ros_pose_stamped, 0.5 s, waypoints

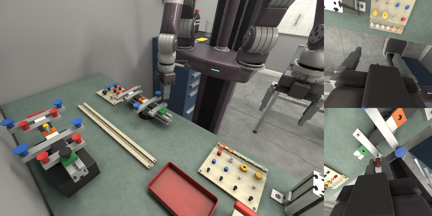R 387 -45 135, 0 0 -100, -50 -87 0, 21. L 320 371 219, 0 1 -100, 0 -100 -1, 94. Base. Camera 837 317 501, -61 -51 -61, -66 75 3
right_pose: {position: {x: 0.3870, y: -0.0452, z: 0.1354}, orientation: {x: 0.966, y: -0.257, z: -0.001, w: 0.001}}
right_gripper: {position: 0.0212}
left_pose: {position: {x: 0.3203, y: 0.3709, z: 0.2187}, orientation: {x: -1.000, y: 0.000, z: -0.001, w: 0.003}}
left_gripper: {position: 0.0940}
base: {forward: 0.0000, left: 0.0000, turn_left: 0.000}

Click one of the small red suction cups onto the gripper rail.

right_pose: {position: {x: 0.3883, y: -0.0459, z: 0.1116}, orientation: {x: 0.966, y: -0.257, z: 0.000, w: 0.000}}
right_gripper: {position: 0.0002}
left_pose: {position: {x: 0.3203, y: 0.3707, z: 0.2187}, orientation: {x: -1.000, y: 0.000, z: 0.000, w: 0.000}}
base: {forward: 0.0004, left: 0.0000, turn_left: 0.000}
